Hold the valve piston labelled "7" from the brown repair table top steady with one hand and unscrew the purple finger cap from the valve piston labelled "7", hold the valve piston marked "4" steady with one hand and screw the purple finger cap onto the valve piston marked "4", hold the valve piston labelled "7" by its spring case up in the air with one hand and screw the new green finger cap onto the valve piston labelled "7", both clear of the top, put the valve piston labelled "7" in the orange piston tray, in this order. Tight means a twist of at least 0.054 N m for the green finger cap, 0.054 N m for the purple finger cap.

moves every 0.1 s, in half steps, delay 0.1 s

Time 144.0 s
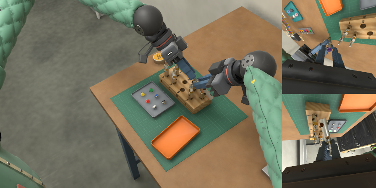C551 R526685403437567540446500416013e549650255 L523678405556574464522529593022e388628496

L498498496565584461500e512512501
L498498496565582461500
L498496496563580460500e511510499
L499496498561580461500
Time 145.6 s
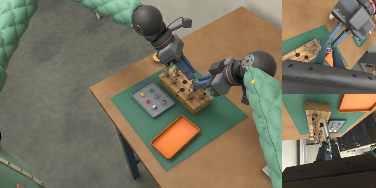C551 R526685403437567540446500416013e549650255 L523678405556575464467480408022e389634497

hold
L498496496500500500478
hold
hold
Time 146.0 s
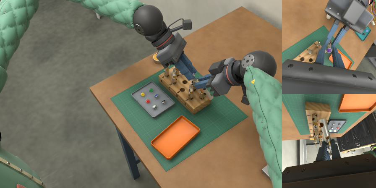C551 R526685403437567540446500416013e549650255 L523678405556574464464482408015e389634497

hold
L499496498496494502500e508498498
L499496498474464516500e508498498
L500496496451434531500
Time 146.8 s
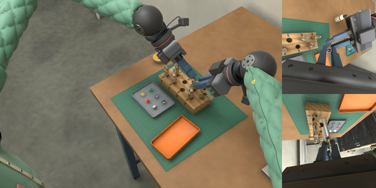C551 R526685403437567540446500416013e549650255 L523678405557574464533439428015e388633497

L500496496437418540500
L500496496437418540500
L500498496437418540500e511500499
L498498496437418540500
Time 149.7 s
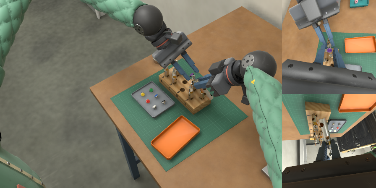C551 R526685403437567540446500416013e549650255 L523677405556574464420537452022e388622495

L499498498527534483500e512510501
L499496498549566469500
L498496496559580462500e512514501
L498498496561580461500
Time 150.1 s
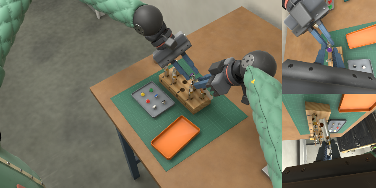C551 R526685403437567540446500416013e549650255 L523677405556574464418557491022e388623495

L498498496564582459500
L498498496563580460500e512516501
L499496498563582460500
L499496498564582462500e515512499
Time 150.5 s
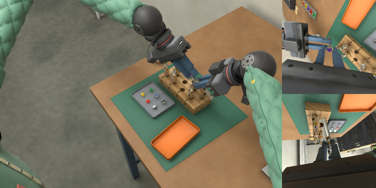C551 R526685403437567540446500416013e549650255 L523678405557574464456564562022e387626496

L499498498564584462500
L500498496563584460500e513512500
L498498496563582460500
L498496496563582460500
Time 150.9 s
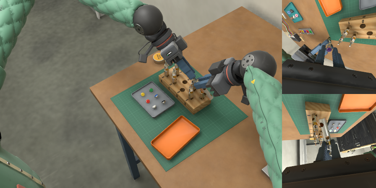C551 R526685403437567540446500416013e549650255 L523678405556574463522529593022e388628496

L499496498563582460500e512514501
L499496498563580460500
L498496496564582459500
L498500496563580460500e511510499
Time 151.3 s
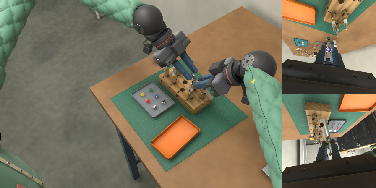C551 R526685403437567540446500416013e549650255 L523677405556574464574474563022e388630497

L501498497563582460500
L501496497564584462500
L498496496564582462500e512512501
L498498496564582459500
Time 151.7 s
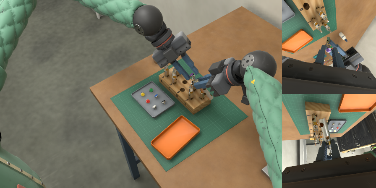C551 R526685403437567540446500416013e549650255 L523678405556574464577437490022e388631497

L498498496563582460500e511510499
L499498498561582461500
L499494498561582461500e511510499
L499496498563580460500
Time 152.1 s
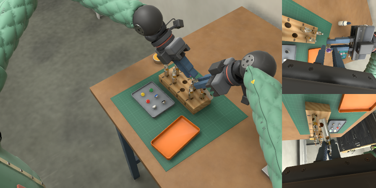C551 R526685403437567540446500416013e549650255 L523678405556574463530441425022e388633497

L500496496564582459500
L498498496559576462500e511508499
L498498496535548477500
L498496496513518491500
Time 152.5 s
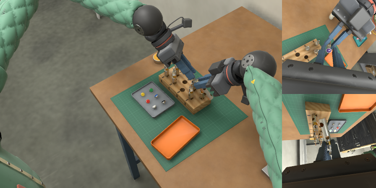C551 R526685403437567540446500416013e549650255 L523678405557574464468480408022e388633497

hold
L499498498500500500478
hold
hold
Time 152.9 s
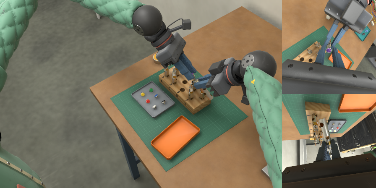C551 R526685403437567540446500416013e549650255 L523678405557574464464482408015e388634497

hold
L500496496497494504500
L501496497475466518500
L501498497451434531500
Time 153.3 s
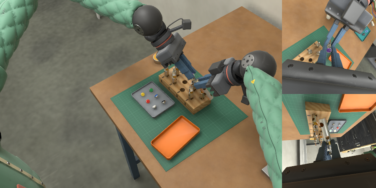C551 R526685403437567540446500416013e549650255 L523677405556574464470478407015e389633497

L499498498438420537500e508500498
L498496496437418540500
L498496496437418540500
L500496496439418539500e512496496
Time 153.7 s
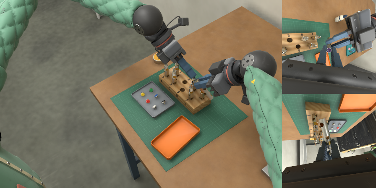C551 R526685403437567540446500416013e549650255 L523678405556574464533440428015e388633497

L500496496437418540500
L500496496437418540500
L498498496436418538500e510498497
L498496496438418537500
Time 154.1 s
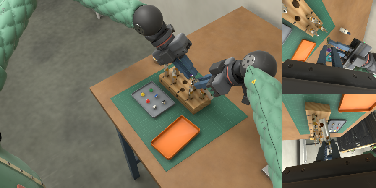C551 R526685403437567540446500416013e549650255 L523678405556574464579438495015e388631497

L498496496437416540500
L500496496437418540500e513496495
L501496497435418539500
L501496497438420537500e510496497
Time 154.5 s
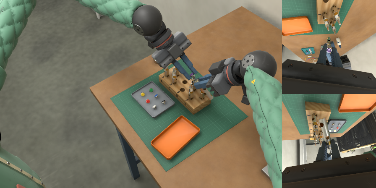C551 R526685403437567540446500416013e549650255 L523678405556574464572478566015e388629496

L501496497439418539500
L500496496437418540500
L501496497437418540500e512496496
L501496497439418539500
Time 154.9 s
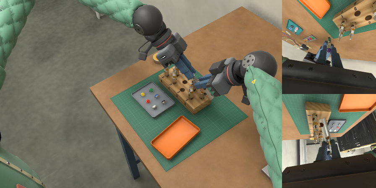C551 R526685403437567540446500416013e549650255 L523678405556574463518532593015e388627496

L501496497439418539500
L501496497438418537500e510496497
L501496497438418537500
L501496497437416540500e512494496
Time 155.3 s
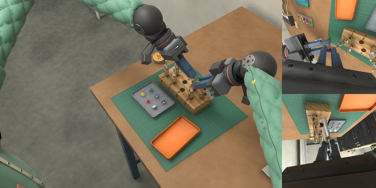C551 R526685403437567540446500416013e549650255 L523678405556574464452565559015e388625496

L499498498437418540500e511492494
L499496498439418539500
L501496497439418539500e512492496
L501496497442422535500
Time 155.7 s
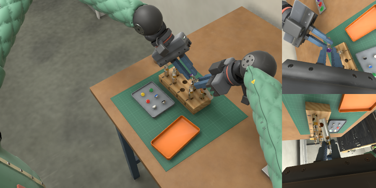C551 R526685403437567540446500416013e549650255 L523677405556574464418555487015e387623495

L499498498464452521500
L499498498489484508500
hold
L501496497
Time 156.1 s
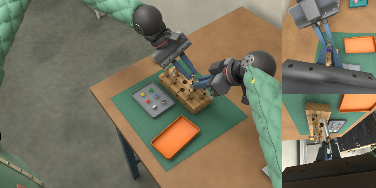C551 R526685403438567540446500416013e549650255 L523678405556574463420537452015e387622495

L501496497502500499510
L501496497502500499507
hold
hold
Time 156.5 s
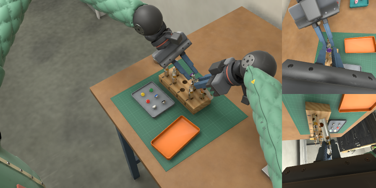C551 R526685403437567540446500416013e549650255 L523677405556574464420537452022e388622495

L498498496504506495500
L498498496527536483500e510510502
L498496496551566468500
L498496496561580461500e512514501
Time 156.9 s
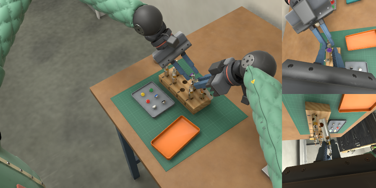C551 R526685403437567540446500416013e549650255 L523677405556574464418554482022e388623495

L499498498563582460500
L499498498563582460500
L498498496564582462500e513518502
L498496496564582462500e513510500
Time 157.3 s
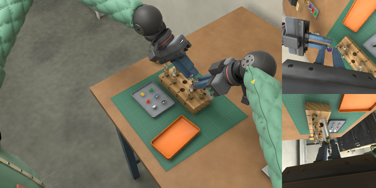C551 R526685403437567540446500416013e549650255 L523678405556574464449566555022e388626496

L500496496563582460500
L499498498561582461500e510516502
L499498498564584459500
L499496498564582459500e510514502
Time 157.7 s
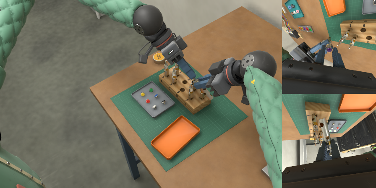C551 R526685403437567540446500416013e549650255 L523677405556574463514535593022e388628496

L498498496563582460500
L498496496564582462500e510512502
L499498498564580462500
L501496497563582460500e512508498
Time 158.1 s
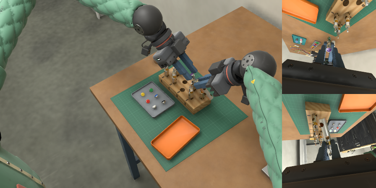C551 R526685403437567540446500416013e549650255 L523677405556574464570480569022e388630496

L500498496561582461500
L498496496563582460500
L499496498564582459500e508514503
L499496498564582459500
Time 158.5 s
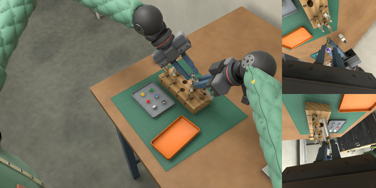C551 R526685403437567540446500416013e549650255 L523677405556574464579439500022e388631497

L498498496561580461500e511508499
L498498496563584460500
L498496496564584459500
L498498496563582460500e511510499
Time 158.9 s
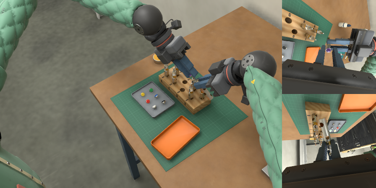C551 R526685403437567540446500416013e549650255 L523677405556574464536438430022e388633497

L499498498561580461500
L501496497563580460500
L500496496558576465500e513510500
L498498496536546479500
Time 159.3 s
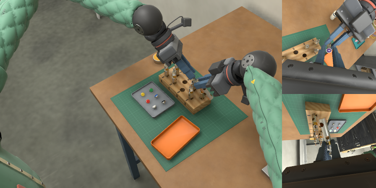C551 R526685403437567540446500416013e549650255 L523678405556574464472476407022e389634497

L499496498513516491500
hold
L498496496500500500478
hold
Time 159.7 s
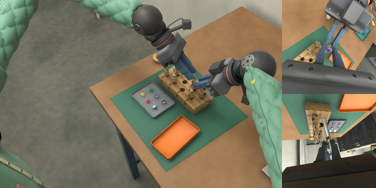C551 R526685403437567540446500416013e549650255 L523678405556574464465482408022e388634497

hold
hold
L499498498496494502500
L499498498474466516500e510498497
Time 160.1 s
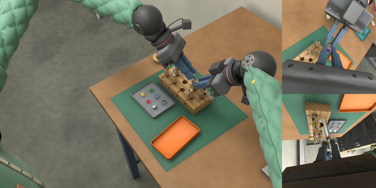C551 R526685403437567540446500416013e549650255 L523677405557574464466481408015e388634497

L499498498449434532500
L500496496441420538500
L500498496437418540500e513496495
L500498496437418540500
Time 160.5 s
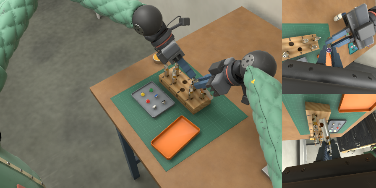C551 R526685403437567540446500416013e549650255 L523678405556574464526443422015e388633497

L498496496437418540500
L498496496437418540500e509502500
L498496496439420539500
L500496496437418540500e512494496
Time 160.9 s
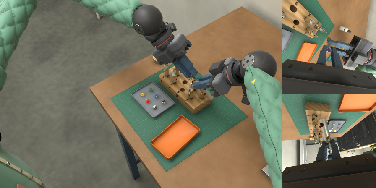C551 R526685403437567540446500416013e549650255 L523677405556574464575436485015e388632497

L500498496436418538500
L500496496436418538500
L500496496437418540500e512494496
L501496497439418539500
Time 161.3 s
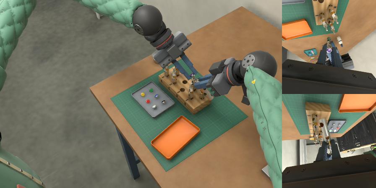C551 R526685403437567540446500416013e549650255 L523678405556574464576471558015e388630496

L500496496437416540500
L501496497436416538500e511502499
L501496497438420537500e510494497
L501496497436418538500
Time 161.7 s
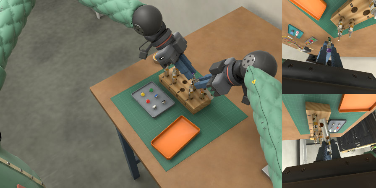C551 R526685403437567540446500416013e549650255 L523677405556574464526526593015e388628496

L501496497439418539500e510496497
L501496497437416540500
L501496497436416538500e510494497
L501496497436418538500
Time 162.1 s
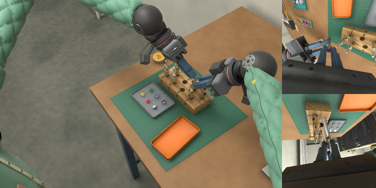C551 R527685403437567540446500416013e549650255 L523678405556574464460563567015e388626496

L499496498436418538500e509492495
L499498498439418539500
L501496497437416540500
L501496497436416538500e512494496
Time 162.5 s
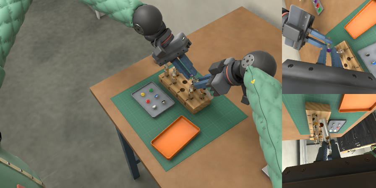C551 R526685403437567540446500416013e549650255 L523677405556574464419559496015e388624495

L499498498442424535500
L499498498466454522500
L501498497489482508500
L501496497
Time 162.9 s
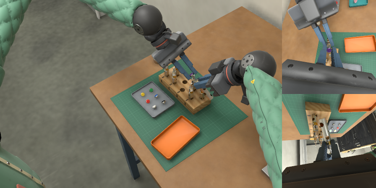C551 R526685403437567540446500416013e549650255 L523677405556574464420537452015e387622495

hold
L499496498500500500510
L499498498500500500507
hold
hold
